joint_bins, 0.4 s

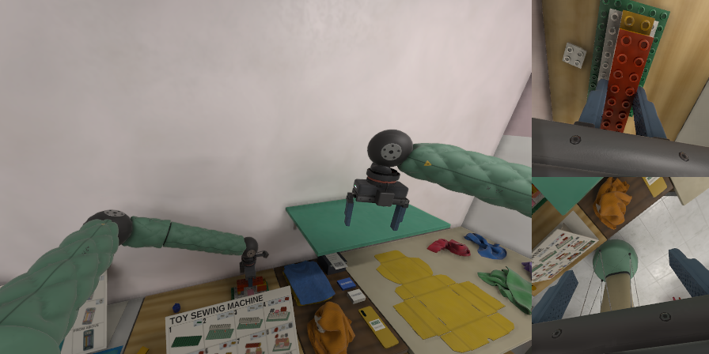R joints 94 52 -74 123 -77 105 -107, 608 -200 581, 0 0 -100, 0 -100 0, 110. L joints 81 40 -113 95 79 -63 -9, 761 202 92, 0 0 -100, -93 -36 0, 30. Torso joints 854. Base. Camera 149 14 874, 92 16 -35, 17 -99 0

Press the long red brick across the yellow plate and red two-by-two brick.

128 128 128 128 128 128 128 255 127 127 128 126 128 129 128 41 128 128 128 128
